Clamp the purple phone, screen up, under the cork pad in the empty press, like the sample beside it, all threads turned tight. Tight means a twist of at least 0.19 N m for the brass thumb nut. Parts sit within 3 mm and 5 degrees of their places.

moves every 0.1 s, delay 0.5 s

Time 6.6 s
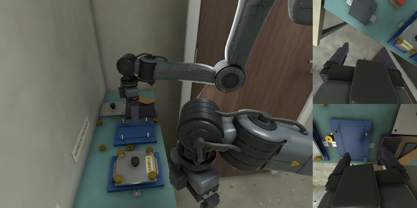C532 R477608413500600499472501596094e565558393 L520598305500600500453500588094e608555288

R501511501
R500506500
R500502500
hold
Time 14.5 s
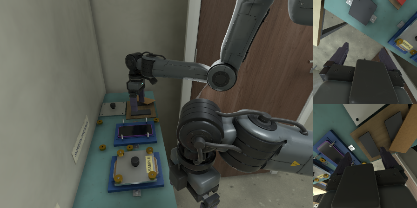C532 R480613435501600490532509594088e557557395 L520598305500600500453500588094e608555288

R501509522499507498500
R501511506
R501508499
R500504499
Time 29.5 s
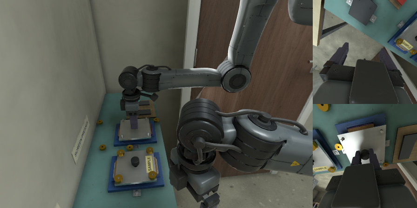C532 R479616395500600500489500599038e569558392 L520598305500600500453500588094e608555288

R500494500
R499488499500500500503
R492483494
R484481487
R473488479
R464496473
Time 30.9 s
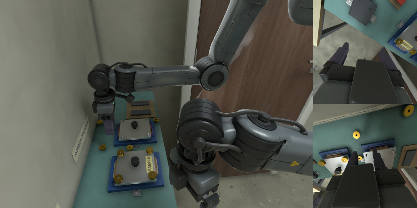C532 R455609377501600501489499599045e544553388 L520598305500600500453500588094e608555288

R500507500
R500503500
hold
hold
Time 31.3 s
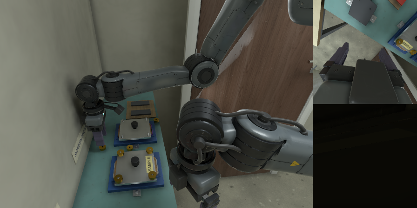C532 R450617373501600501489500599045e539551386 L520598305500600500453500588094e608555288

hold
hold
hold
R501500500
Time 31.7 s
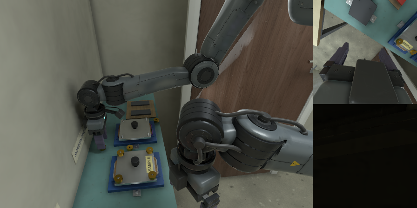C532 R450619373500600500489500599045e538551386 L520598305500600500453500588094e608555288

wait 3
R499504500500500500493
R498508500
R497512500
R497514499
R498512499
R500509500
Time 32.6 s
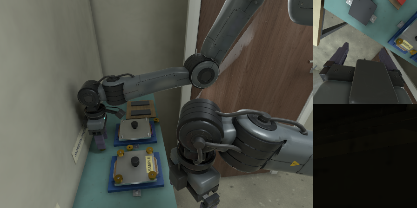C532 R450620373500600500489500599045e539551386 L520598305500600500453500588094e608555288

hold
hold
R500500500499500500462
hold
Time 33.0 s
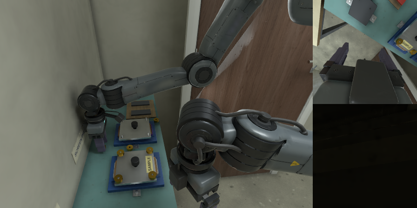C532 R449625373500600500489500599038e536549385 L520598305500600500453500588094e608555288

hold
R499500500
hold
R500500500
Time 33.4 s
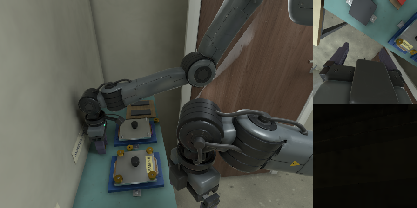C532 R449627373500600500489500599038e536549385 L520598305500600500453500588094e608555288

hold
hold
hold
R500495500
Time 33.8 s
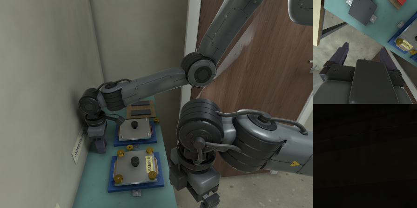C532 R449627373500600499489501599025e536549385 L520598305500600500453500588094e608555288

R500488500
R501476500
R504468501500498500500
R511473505500493500500
R520482509500487499500
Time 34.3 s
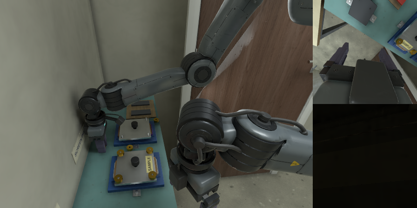C532 R449626373500600500489501599024e536550385 L520598305500600500453500588094e608555288

R525492511500484499500
R526498510500483500500
R526500511500483500500
R524500510500485500500
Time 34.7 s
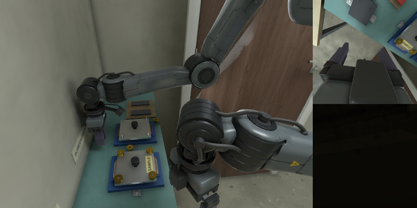C532 R451614374500600500484500599024e541552386 L520598305500600500453500588094e608555288

R517503507500489499500
R509505504500494499500
R503503501500497500500
hold
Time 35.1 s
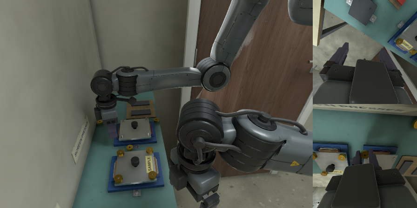C532 R463612378500600500459500591024e553556389 L520598305500600500453500588094e608555288

R500501500
hold
hold
hold
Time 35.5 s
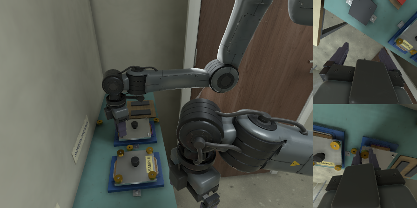C532 R468613381501600500449501586024e558557389 L520598305500600500453500588094e608555288

R500502500
R500504501
R500505501
R500505500
hold
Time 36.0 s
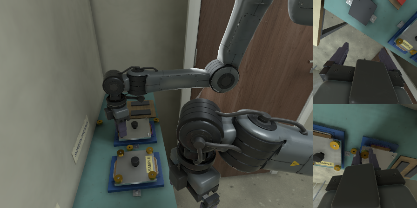C532 R468614381500600500449501586024e558557389 L520598305500600500453500588094e608555288

hold
hold
R500501500
R500503500
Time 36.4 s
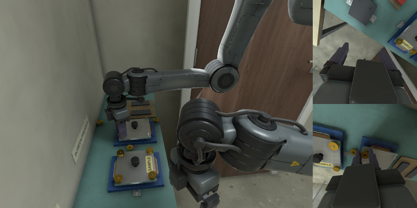C532 R468615381501600499449501586024e557557389 L520598305500600500453500588094e608555288

R500505500
R500504500500504500500
R500502500500522500500
R500501500500541500500
R500501500501550500500
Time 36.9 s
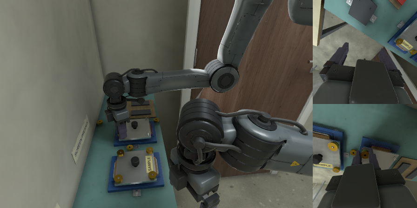C532 R468616381501600500449501586024e557557390 L520598305500600500453500588094e608555288

R500501500501552500500
R500501500500552500500
R499501500500552500500
R499501500501551500500
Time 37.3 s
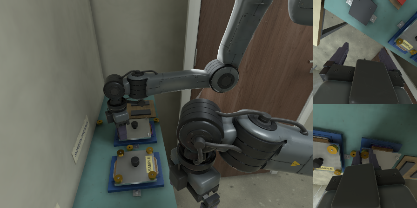C532 R468618381500600500470501596024e558557390 L520598305500600500453500588094e608555288

R499501500500551500500
R499501500500552500500
R499501500500552500500
R499501501500552500500
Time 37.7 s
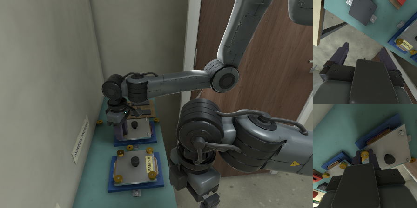C532 R468618380500600500547500588024e557557389 L520598305500600500453500588094e608555288

R499501501500551500500
R499501501500552500500
R499501501500552500500
R499501501500552500500e490496490
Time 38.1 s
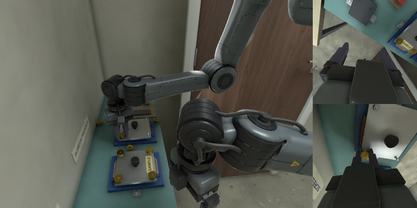C532 R468618380500600500596500528024e553556387 L520598305500600500453500588094e608555288

R499501501500552500500e496498495
R500501501500552500500e500499498
R500501501500551500500e500500499
R500501501500551500500e499500499
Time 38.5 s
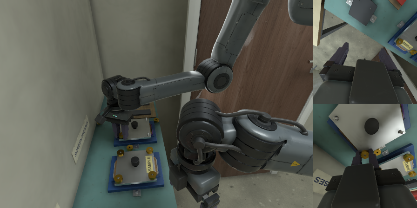C532 R468618380500600500587500451024e548554383 L520598305500600500453500588094e608555288

R500501501500552500500e498499497
R500501501500552500500e496498494
R500501501500548500510
R500501501500529500508
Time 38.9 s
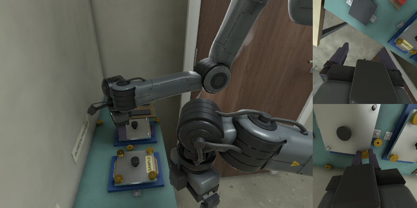C532 R468618380500600500527500404024e547554382 L520598305500600500453500588094e608555288

R500501501500510500500
hold
hold
hold
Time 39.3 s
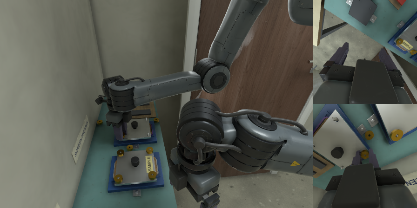C532 R468618381500600500451500413024e545553380 L520598305500600500453500588094e608555288

hold
hold
R499500500500477500500
R499500500500454500500e513507518
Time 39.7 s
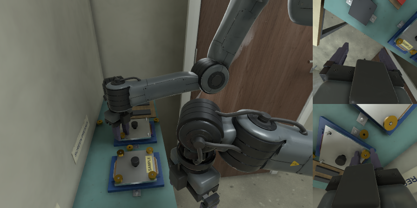C532 R468618381500600500436500423032e544552378 L520598305500600500453500588094e608555288

R501500501500446500500
R502500500500446500500
R500499499500446500500
R499499500499446500500
R500500501499447500500
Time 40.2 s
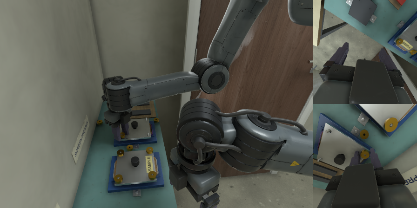C532 R467618381500600500457500410032e547554382 L520598305500600500453500588094e608555288

R501500500499447500500
R501500499500446500500
R500500500500446500500
R500500501499447500500
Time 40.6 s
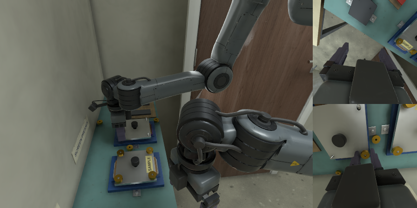C532 R467618381500600501538500408032e552556387 L520598305500600500453500588094e608555288

R500500500499447500500
R500500499500446500500
R500500500500446500500
R500500500499446500500
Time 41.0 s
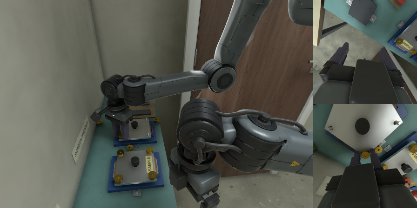C532 R468618381501600501594500466032e556557389 L520598305500600500453500588094e608555288

R500500500499447500500
R500500499500447500500
R499500500500446500500
R499500500500446500500
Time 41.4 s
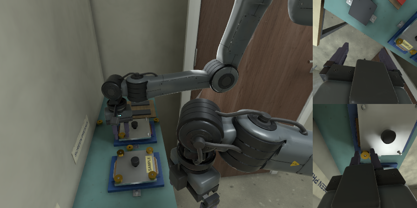C532 R468618381500600501588499547032e557557390 L520598305500600500453500588094e608555288

R500500500500446500500
R500500500500446500500e490497502
R500500500500447500500
R500499500500447500500
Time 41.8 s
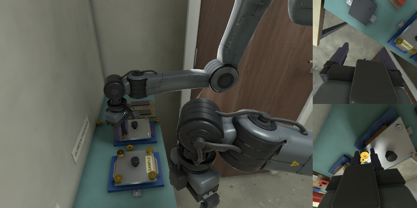C532 R468618381500600500526500597032e557557390 L520598305500600500453500588094e608555288

R501500500500446499500
R500500500500446499500
R499500499499447500500
R500500500499447500500
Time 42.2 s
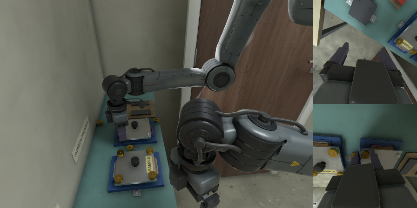C532 R468618381500600500446499584032e553556392 L520598305500600500453500588094e608555288

R500500500500446499500e493497502
R500500500501446499500e500500498
R501500499500446500500e501501498
R500500500500446500500e501501500
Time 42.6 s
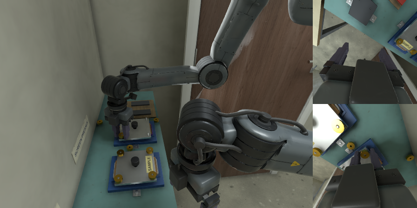C532 R468618381500600500401500516032e548554394 L520598305500600500453500588094e608555288

R500500501500446500500e501500499
R500500500499446500500e500500500
R500500500500450500500e499499501
R500499500500469500500
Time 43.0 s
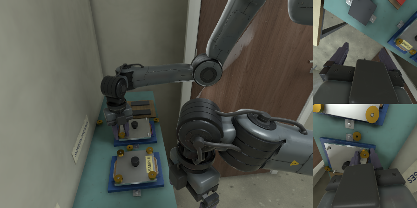C532 R468618380500600500421501438032e546554395 L520598305500600500453500588094e608555288

hold
R500500500500499500500
R500501499500500500467
R500500500
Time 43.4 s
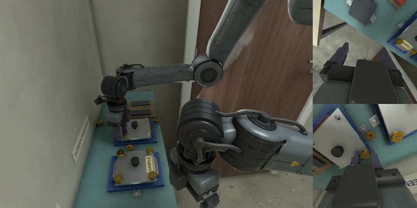C532 R468618381500600500492500400032e546554395 L520598305500600500453500588094e608555288

hold
hold
hold
hold
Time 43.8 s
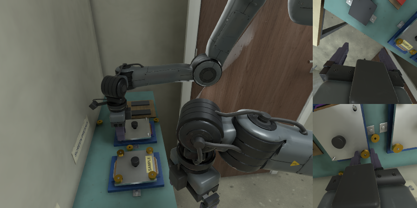C532 R468618381500600500510500401032e545553395 L520598305500600500453500588094e608555288

R500500500500504500500
R500500500500523500500
R500500500500544500500
R500500500500553500500
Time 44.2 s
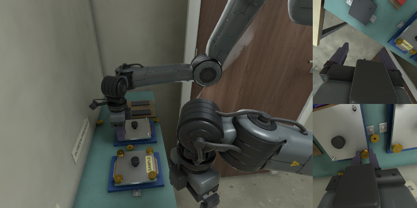C532 R468618381500600500510500400024e545554395 L520598305500600500453500588094e608555288

R500500500500554500500
R500500500500554500500
R500500500500554500500
R500500500500554500500
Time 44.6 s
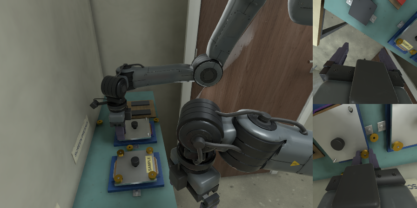C532 R468618381500600500486500401024e548554393 L520598305500600500453500588094e608555288

R500500500500554500500
R500500500500554500500
R500500500500554500500
R500500500500554500500
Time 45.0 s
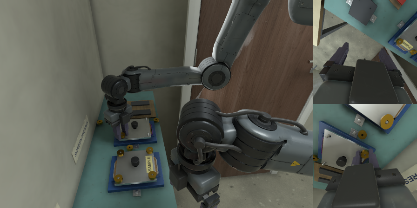C532 R468618381500600500417500444024e554556391 L520598305500600500453500588094e608555288

R499500500500553500500
R499500500500553500500
R499500500500554500500
R499500500500554500500
